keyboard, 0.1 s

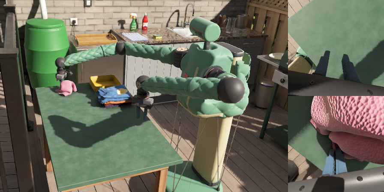R -600 1040 2223, 0 100 0, -10 0 -99, 3. L 42 846 1469, 0 100 0, -94 0 35, 30. Base. Camera 1856, 3 44 90, 100 -7 0

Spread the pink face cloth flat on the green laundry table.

R> x1
